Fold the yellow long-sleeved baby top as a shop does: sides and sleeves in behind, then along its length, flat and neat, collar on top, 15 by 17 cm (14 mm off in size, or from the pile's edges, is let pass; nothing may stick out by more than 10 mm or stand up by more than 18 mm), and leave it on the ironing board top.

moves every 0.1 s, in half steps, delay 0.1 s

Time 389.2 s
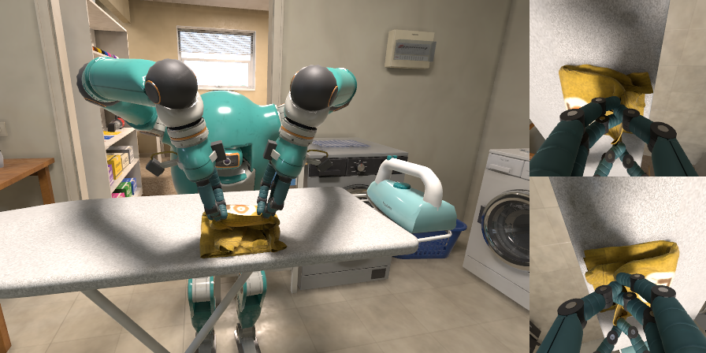C516 R476554376522595523482481597000t500497644i512506647m488496644e410499416 L500555382472595515513519403000t500503645i512495646m488500645e541500444

R498484511498500501500 L498486511498500501500
R498486511 L497488510
R497488510 L499488509
R498490507 L498492507
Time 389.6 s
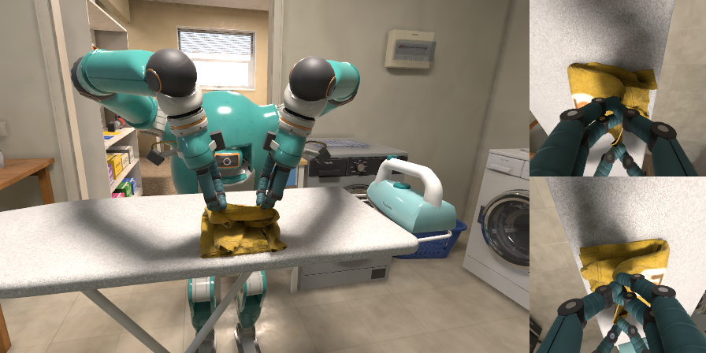C516 R475551379522595522482482597000t500497644i512506647m488496644e407496416 L500552384472595513513518402000t500503645i512495646m488500645e544497446

L500496504
hold
hold
hold
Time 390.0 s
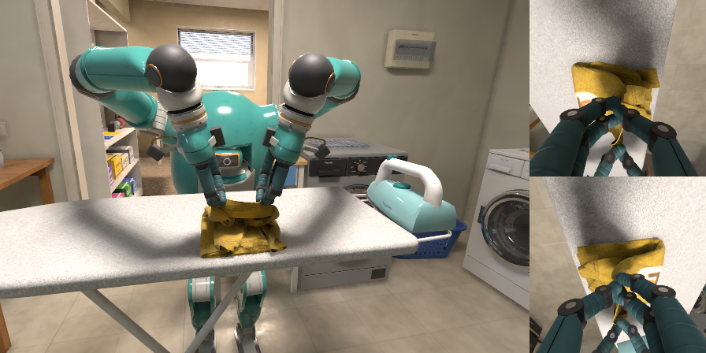C516 R475549379522595522482482597000t500497644i512506647m488496644e406495417 L500551385472595513513518402000t500503645i512495646m488500645e544496447

hold
R499504498 L499504498
R500508496 L500508496
R500512494 L500510494
R500512494 L500512494
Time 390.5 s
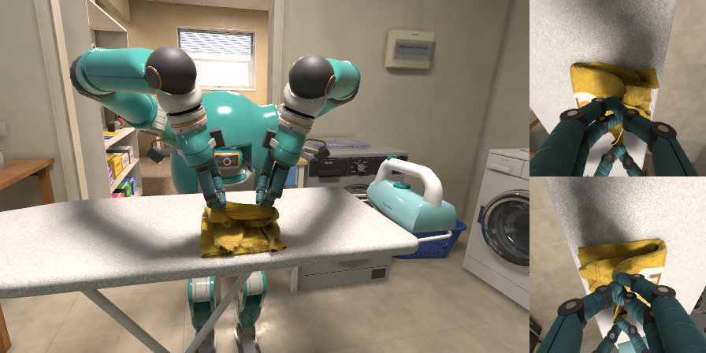C516 R475550379522595522482482597000t500497644i512506647m488496644e407495417 L500552385472595513513518402000t500503645i512495646m488500645e544497446

R500514494 L500514494
R500516494 L502514493502500499500
R500518494502500499500 L502516493
R500518494 L500516494
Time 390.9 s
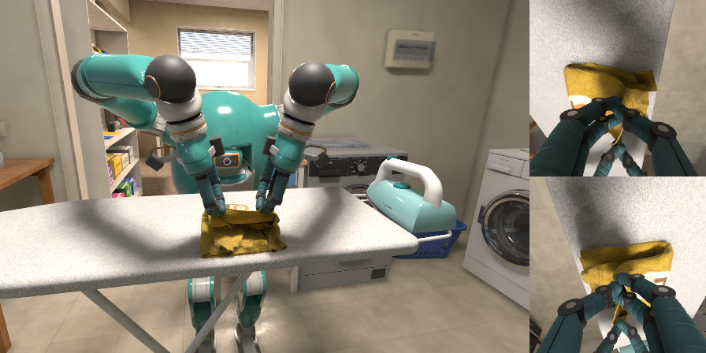C516 R475554378522595522482482597000t500497644i512506647m488496644e407497416 L500555383472595514513518403000t500503645i512495646m488500645e543499445

R500518496503500501500 L500516496502500499500
R500518496 L500516496
R500518496501500502500 L500516496504500499500
R500516496501500504500 L502514495504500499500
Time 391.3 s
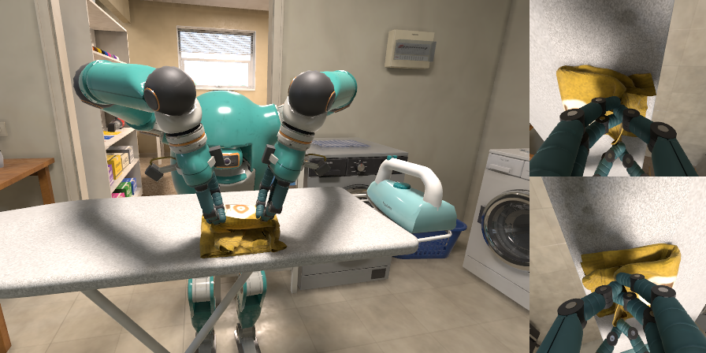C516 R475557376522595523482480596000t500497644i512506647m488496644e409500415 L500558382472595515513519403000t500503645i512495646m488500645e541501444

R500516496 L500514496504500499500
R500514496503498503500 L501514497503500497500
R499512498 L499512498
R500510500501500504500 L499510498
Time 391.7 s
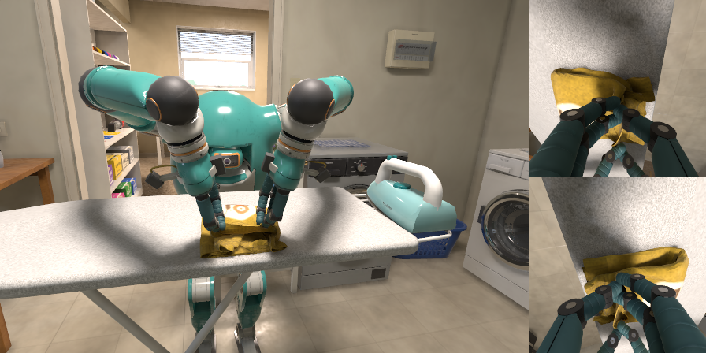C516 R475561376519595525482478596000t500497644i512506647m488496644e411502415 L500561381474595518513522403000t500503645i512495646m488500645e538504442

R499506498 L500506500502500499500
R502502499
hold
hold
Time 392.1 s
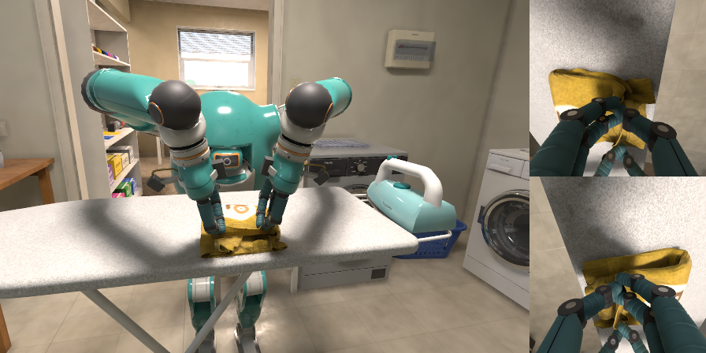C516 R475562375518595526482478596000t500497644i512506647m488496644e413503414 L500562381475595519513522403000t500503645i512495646m488500645e537505442

R501498497t500520487i500480489m500488492 L501498497t500478486i500518490m500515491
R500498496t500507495i500492495m500501498 L502498493t500492494i500507496m500503497
R500498494t500491500i500506498m500514501 L502500493t500509499i500493499m500489500
R502498493t500486502i500511500m500519502 L500500494t500515501i500488500m500484501
R502498493t500484502i500512500 L500498494t500515502i500488501m500484502
